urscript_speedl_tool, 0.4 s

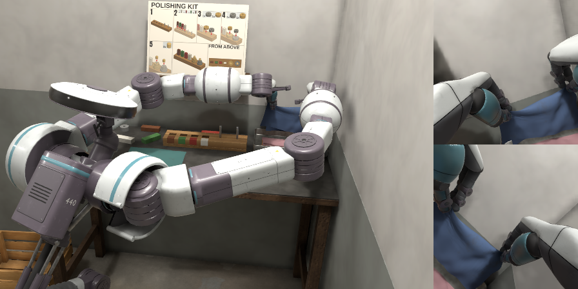R 447 595 1694, 24 83 50, -1 -51 86, 0, tips 21 54 154, 31 70 156, 6 60 154. L 264 597 1707, 26 88 40, -1 42 -91, 1, tips 20 -47 154, 30 -64 155, 6 -74 153. Base. Camera 1582, 1 43 91, 100 -3 0

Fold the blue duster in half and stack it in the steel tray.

speedl(in_tool([0.002, 0.013, 0.028, -0.03, 0.00, 0.00]), a=5) # right
rq_move(254) # right
set_thumb([0.000, 0.000, 0.000]) # right
set_index([0.000, 0.000, 0.000]) # right
set_middle([0.000, 0.000, 0.000]) # right
speedl(in_tool([-0.002, -0.014, 0.027, 0.03, -0.01, -0.01]), a=5) # left
rq_move(255) # left
set_thumb([0.000, 0.000, 0.000]) # left
set_index([0.000, 0.000, 0.000]) # left
set_middle([0.000, 0.000, 0.000]) # left
set_base([0.000, 0.000, 0.000])
